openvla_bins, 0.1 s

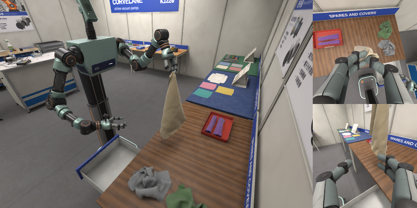R -240 124 990, 86 -10 51, 49 47 -74, 59, tips 0 -39 146, 12 37 147, -12 38 146. L 105 -203 891, 31 94 14, -71 33 -62, 0, tips 0 8 145, 12 -3 146, -12 -1 144. Base. Camera 1716, -2 -84 -55

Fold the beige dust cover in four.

128 128 128 128 128 128 120 128 128 128 128 128 128 128 128 128 128 128 128 128 128 128 0 128 128 128 128 128 128 128 128 128 128 128 128
